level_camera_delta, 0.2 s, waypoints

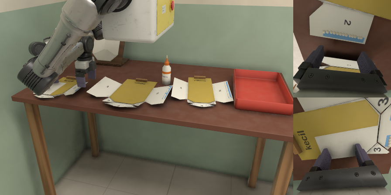R -476 497 1205, 20 98 -6, -27 0 -96, 68. L -281 459 1151, 0 100 0, 27 0 96, 94. Base. Camera 516, 0 43 90, 100 0 0

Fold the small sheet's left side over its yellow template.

R500506500500501501446 L501500499500500501500 B499500500
